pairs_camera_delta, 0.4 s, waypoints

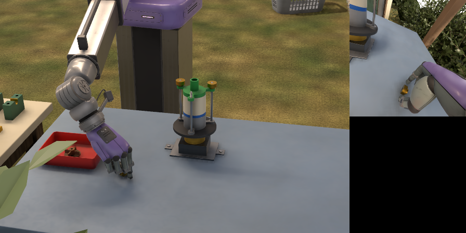R -130 134 1330, 11 80 59, 72 35 -60, 16, tips 15 23 122, 15 72 123, 6 36 87, -9 32 78, -18 32 70. Base. Camera 1561, -2 -88 -47

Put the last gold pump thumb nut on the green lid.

position x=+2 y=-1 z=+3 rotation rx=-20.2 ry=-8.9 rz=+15.5 grip=-1 thumb thumb_x=+0 thumb_y=+0 thumb_z=+0 index index_x=+0 index_y=+0 index_z=+0 middle middle_x=+0 middle_y=+0 middle_z=+0 ring ring_x=+0 ring_y=+0 ring_z=-1 little little_x=+0 little_y=+0 little_z=+1 | base forward=+0 left=+0 turn_left=+0.0
